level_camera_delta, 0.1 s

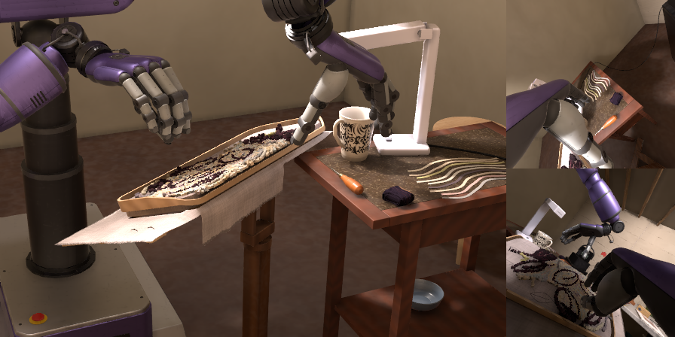R -167 693 1676, 48 79 -38, 61 -61 -50, 27, tips 26 56 217, 37 108 219, 7 109 219, -22 109 213, -48 113 191. L 203 636 1552, -8 98 18, -93 -1 -36, 168, tips 26 19 216, 37 -183 218, 7 -183 219, -22 -184 213, -49 -181 180. Camera 781, 1 43 91, 100 -2 0

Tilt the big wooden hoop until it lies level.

R517514547497494496499t501500500i500500500r500501500 L498499500499501498500
